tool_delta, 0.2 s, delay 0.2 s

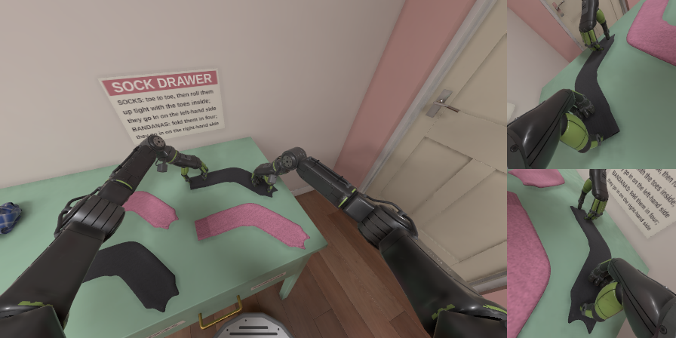R 38 539 482, 0 100 0, -81 -1 59, 42, tips 15 18 124, 21 75 125, 4 75 125, -12 76 122, -27 78 109. L -251 535 523, 0 100 1, -92 1 -39, 41, tips 15 -19 124, 21 -75 125, 4 -75 125, -12 -76 122, -28 -78 109. Base. Head 0 42. Camera 737, 0 67 74, 100 0 0

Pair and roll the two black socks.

R500499503500500500501t500500499i500500500m500500501r500500500l500500500 L500500503500500500501t500501500i500500500m500499500r500500500l500500500 B500500500
